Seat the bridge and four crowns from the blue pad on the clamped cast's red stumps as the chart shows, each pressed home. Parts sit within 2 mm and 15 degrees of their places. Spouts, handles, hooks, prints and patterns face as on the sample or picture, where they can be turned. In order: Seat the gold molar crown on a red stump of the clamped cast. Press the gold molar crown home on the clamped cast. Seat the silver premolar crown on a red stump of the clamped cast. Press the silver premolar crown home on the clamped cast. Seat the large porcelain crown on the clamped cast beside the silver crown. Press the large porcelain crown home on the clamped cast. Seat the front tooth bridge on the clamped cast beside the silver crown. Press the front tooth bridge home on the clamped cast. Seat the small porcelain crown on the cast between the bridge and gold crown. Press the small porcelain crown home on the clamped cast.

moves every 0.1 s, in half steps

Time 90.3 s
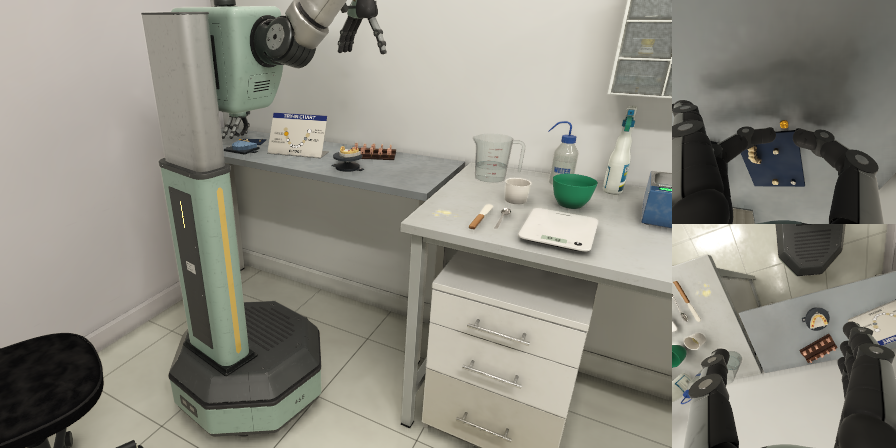C525 R520534644501600499425501566126t500425645i523574647m500574647r477574647e526461569 L389637795496599490539510591017t500519629i523403634m500484630r477398629e355536746

hold
L500498496
Li500496496
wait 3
Li500496497
hold
hold
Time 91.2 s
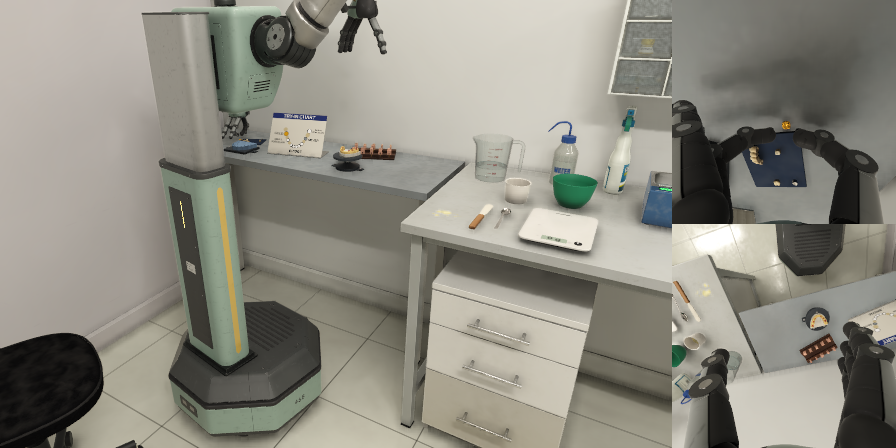C525 R520534644501600499425501566126t500425645i523574647m500574647r477574647e526461569 L388637795496599490539511591017t500519629i523402633m500484630r477398629e354535746

Li500496496
hold
Li500496497
Li500498498
Li500496497
hold
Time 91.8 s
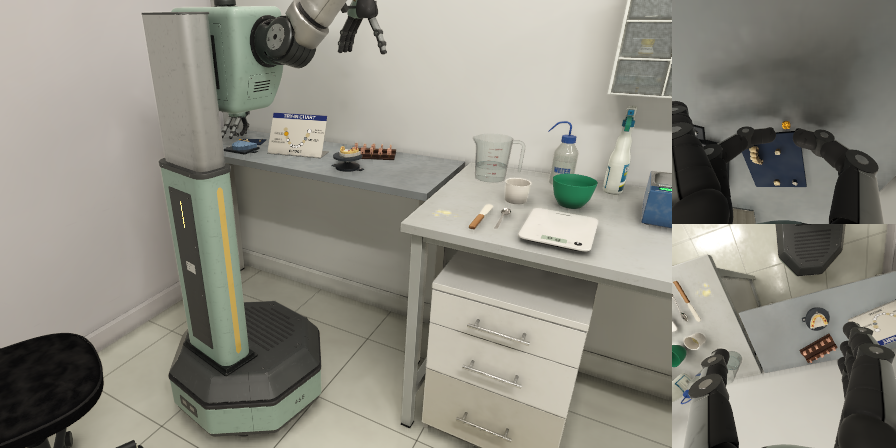C525 R520534644501600499425501566126t500425645i523574647m500574647r477574647e526461569 L388637795496599490539511591017t500519629i523397629m500484630r477398629e354535746

Li500499499
L500502496504496500500
L501508496508492497500i500499499
L500510496
L499508497503498499500
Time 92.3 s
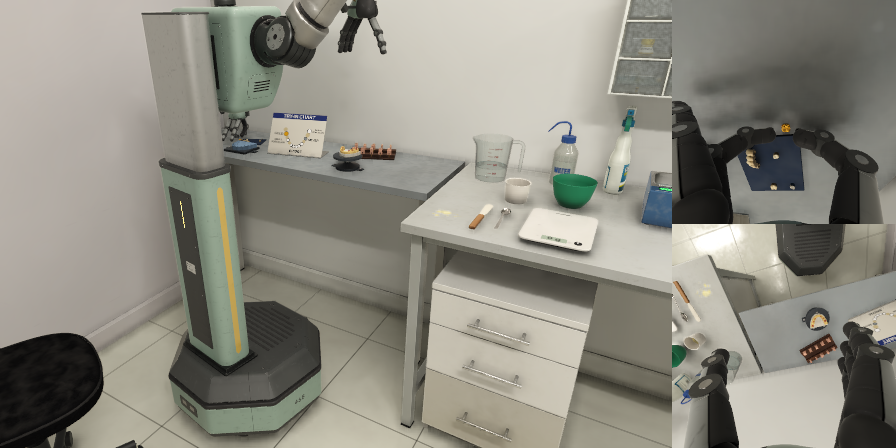C525 R520534644501600499425501566126t500425645i523574647m500574647r477574647e526461569 L388639794498600493536507593017t500519629i523399631m500484630r477398629e352536745

L501508498
L501506498
L501504496
L500502496
L499500497
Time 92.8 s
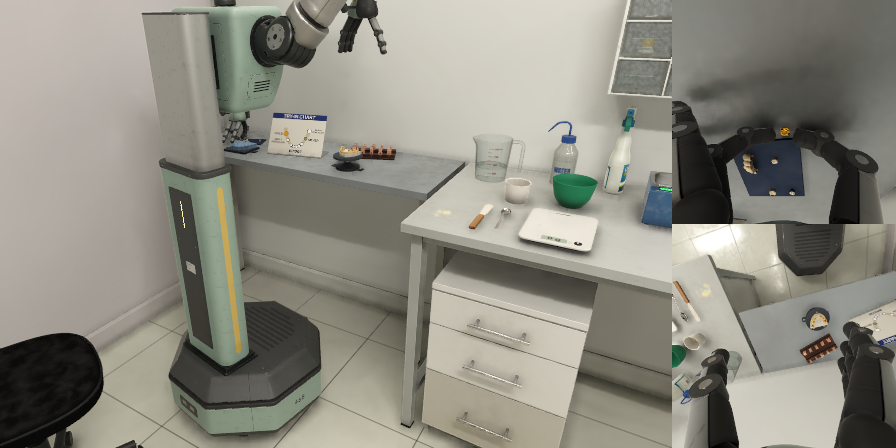C525 R520534644501600499425501566126t500425645i523574647m500574647r477574647e526461569 L388641794498600494536507593017t500519629i523399631m500484630r477398629e352537745

hold
hold
L501498496
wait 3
L499498497
hold
L499500497
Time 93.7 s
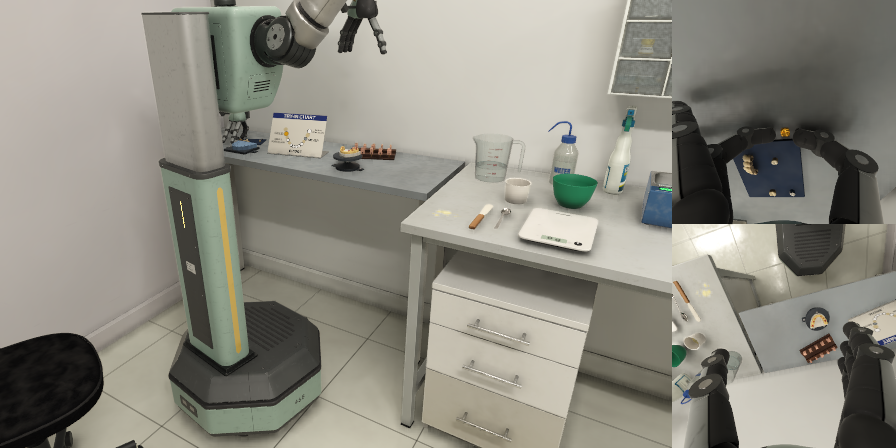C525 R520534644501600499425501566126t500425645i523574647m500574647r477574647e526461569 L388641795498600494536507593017t500519629i523399631m500484630r477398629e352537745

hold
L501500498
L501500498
hold
L499496497
hold
L501498498
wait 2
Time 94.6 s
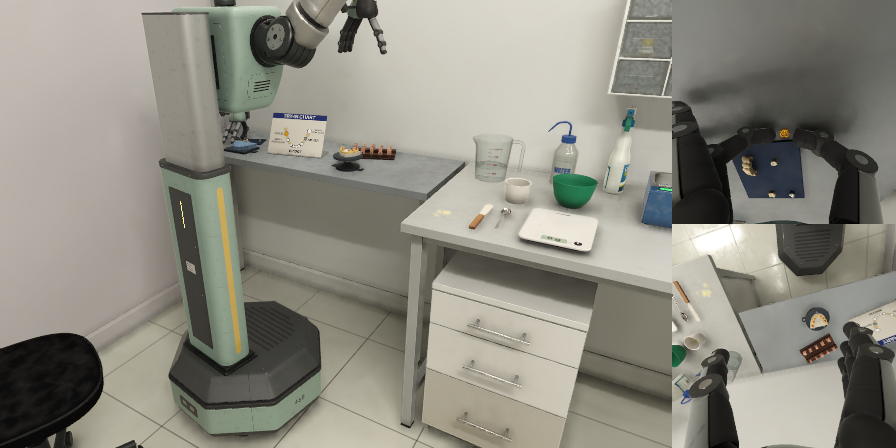C525 R520534644501600499425501566126t500425645i523574647m500574647r477574647e526461569 L389642795498600494536507593016t500518629i523399631m500484630r477398629e352537745

hold
hold
Lt500499500
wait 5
L499498497
hold
Lt500501500
hold
Lt500499500m500502500
Lt500495500m500505500
hold
Lm500505500
L501496498t500496500m500505500
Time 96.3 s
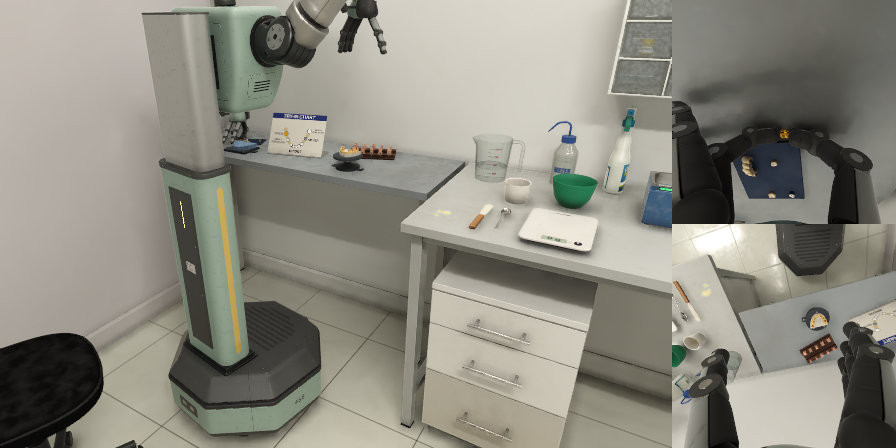C525 R520534644501600499425501566126t500425645i523574647m500574647r477574647e526461569 L388642795498600494536507593007t500514629i523399631m500489631r477398629e352537745

Lm500505500
Lt500496500m500505500
Lt500500499m500502499
Lt500498497i500501500m500505496r500503503
Lt500497497i500504503m500507495r500506505
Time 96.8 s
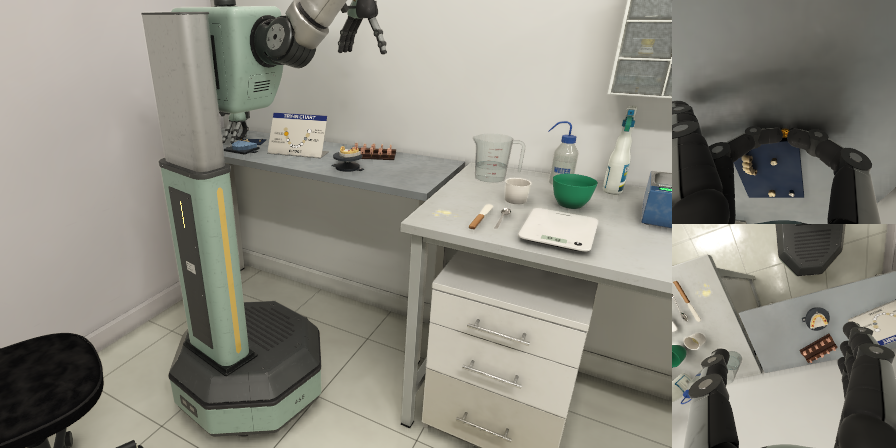C525 R520534644501600499425501566126t500425645i523574647m500574647r477574647e526461569 L388642795498600494536507593004t500513629i523401632m500491631r477399630e352537745

Lt500496497i500506505m500507495
Lt500494497i500505504m500509495r500506505
Li500504503r500506505
L499496497i500504502r500507505
L499494497
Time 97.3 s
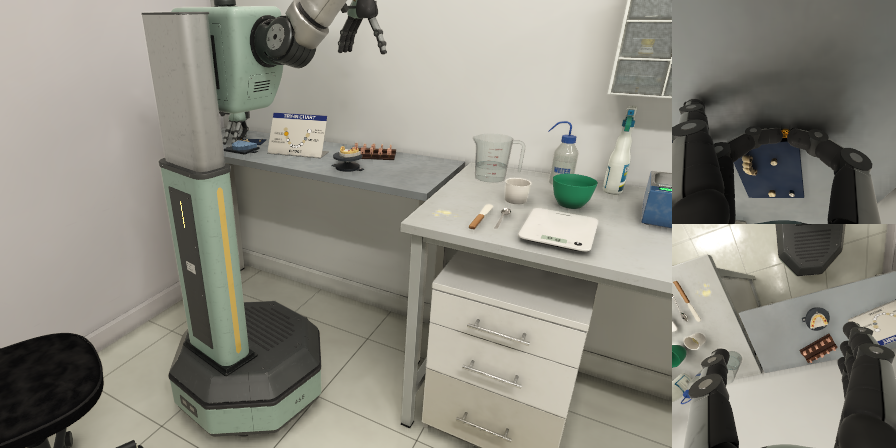C525 R520534644501600499425501566126t500425645i523574647m500574647r477574647e526461569 L388641795498600494536507593004t500513629i523410639m500491631r477409639e352537745

L496492499
L491490501i500506503r500505503
L484492502497494501500
L479494504496488500500i500507504r500505503
L477498504495486502500i500507504r500504502
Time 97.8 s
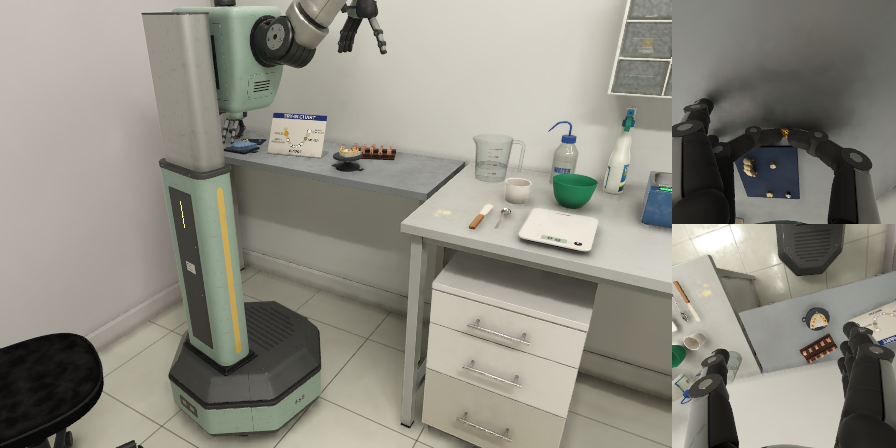C525 R520534644501600499425501566126t500425645i523574647m500574647r477574647e526461569 L384640796498600491530509595004t500513629i523417643m500491631r477415642e352537745

L477502504495488502500
L484504502
L489504500499498502500r500503501
hold
Li500501500r500503501
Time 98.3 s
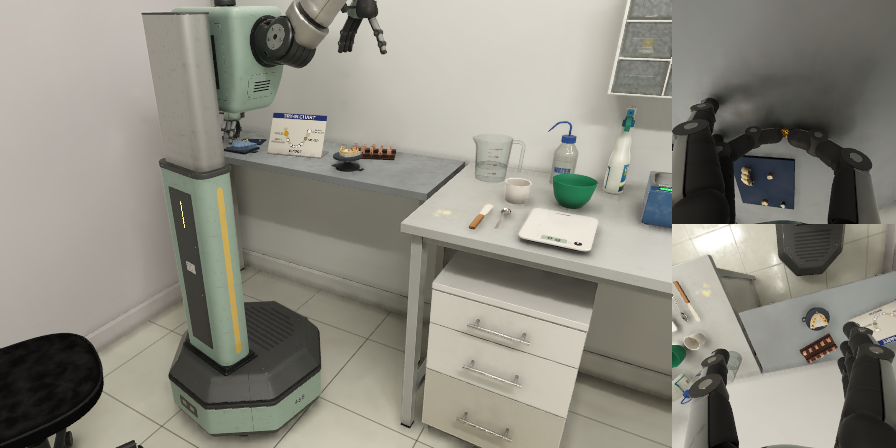C525 R520534644501600499425501566126t500425645i523574647m500574647r477574647e526461569 L381641797497599489526512596004t500513629i523421645m500491631r477420644e354538745

Lr500503501
hold
hold
L501498503503492499500
L502496505503482499500
L503496510500474500500
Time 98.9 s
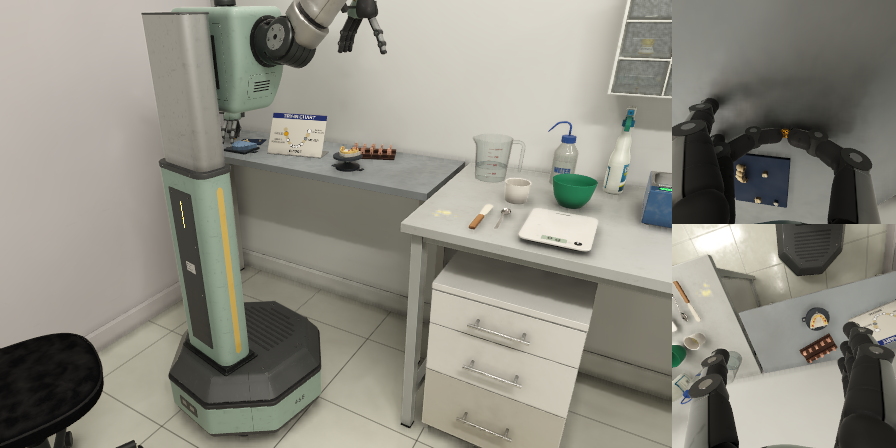C525 R520534644501600499425501566126t500425645i523574647m500574647r477574647e526461569 L381641798498599489518511598004t500513629i523421645m500491631r477421644e354538745

L506496513500468500500
L506498513500466500500
L503500510502468501500
L501500507502474501500
L503500503500482500500
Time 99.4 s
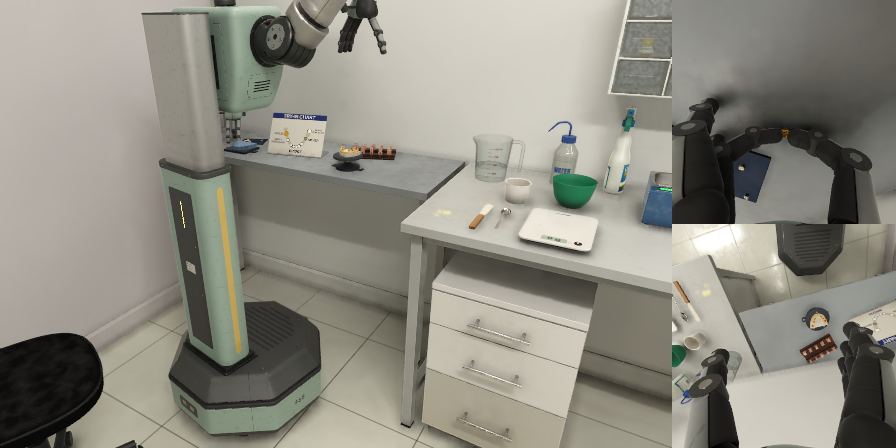C525 R520534644501600499425501566126t500425645i523574647m500574647r477574647e526461570 L382641801501599488491512599004t500513629i523421645m500491631r477420644e358540746

L504500501
hold
L503498499503498499500
hold
hold
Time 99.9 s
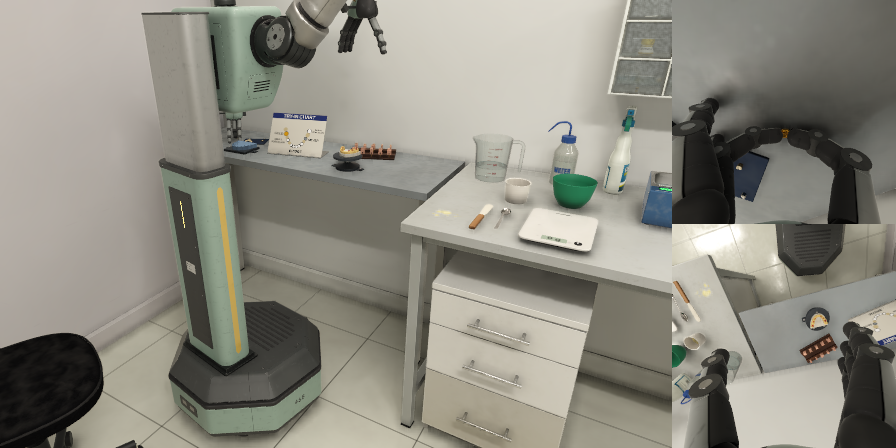C525 R520534644501600499425501566126t500425645i523574647m500574647r477574647e526461570 L383641801502599488488512599004t500513629i523421644m500491631r477420644e359540746

L501500498502500501500m500508496
Lt500497498m500504498r500501501
Lt500501500i500501500m500501500r500501500
Li500501500m500499500r500501500
Li500501500r500501500
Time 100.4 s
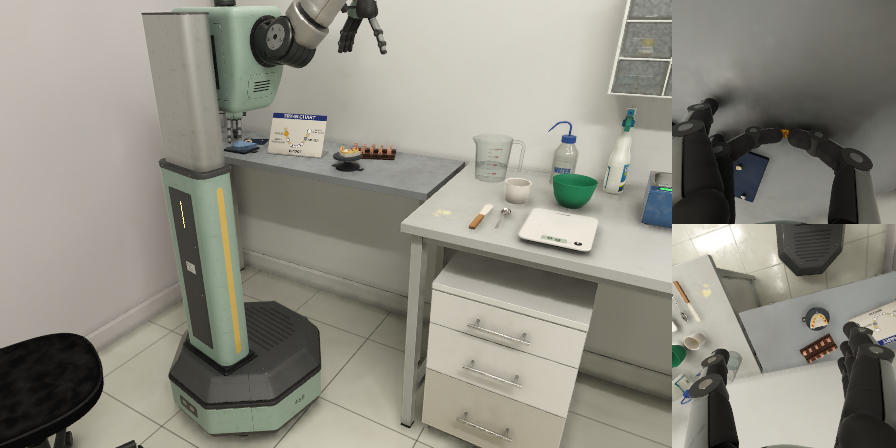C525 R520534644501600499425501566126t500425645i523574647m500574647r477574647e526461570 L383641801502599488489512599005t500513629i523421644m500491631r477420644e359540746

L499498497t500502500m500498500r500500501
Lt500503500m500497500
Lt500504500i500501501m500496500r500501500
Lr500500499
hold
Lr500501500
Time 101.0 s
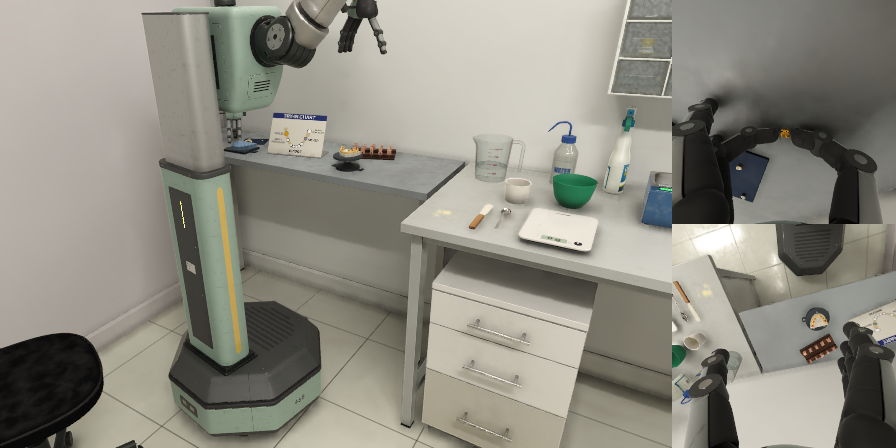C525 R520534644501600499425501566126t500425645i523574647m500574647r477574647e526461569 L383641801502599488488512599013t500517629i523420644m500486631r477420643e359540746

Lr500501501
hold
L501496498
L501492498r500502501
L501486498
L499480497i500497499m500499500r500498499
L499482497500490500500t500499500i500487493r500488494
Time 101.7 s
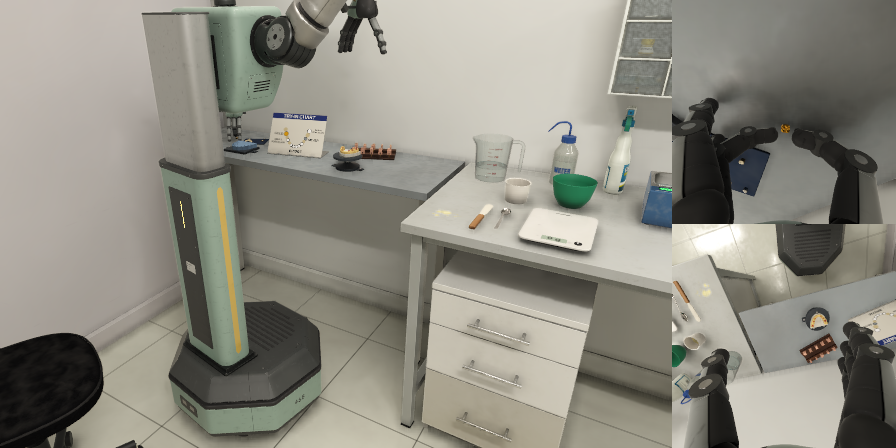C525 R520534644501600499425501566126t500425645i523574647m500574647r477574647e526461569 L383639802502599489488512599014t500518629i523419644m500486631r477420644e358539746

L499488497502474501500i500484491r500486492
L501492498502456501500i500487491r500487492
L501492498504442501500i500490492r500487491
L501492498504432501500i500493494r500490492
L501492498504430501500i500491492
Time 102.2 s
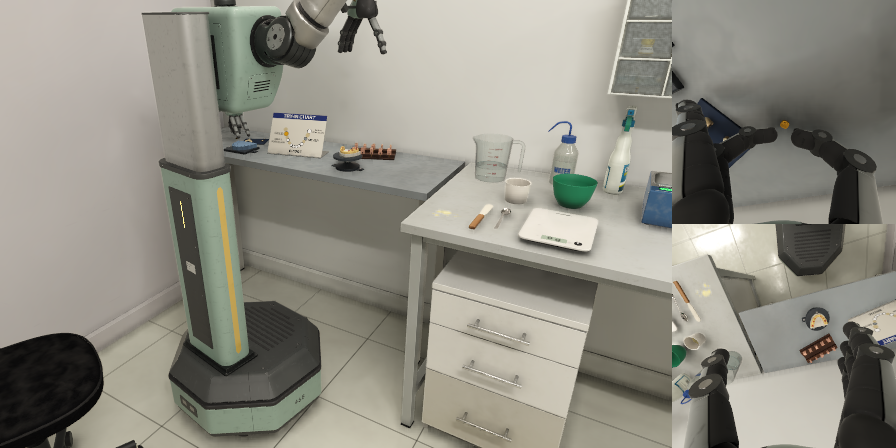C525 R520534644501600499425501566126t500425645i523574647m500574647r477574647e526461569 L383637802505600492443509581014t500517629i523404635m500485631r477400631e353539744

L500494496504430501500r500497497
L500496496504430501500i500495496
L500498496502430501500i500497498r500499499
L501498496501430503500i500496497
L501496498501430503500i500498498
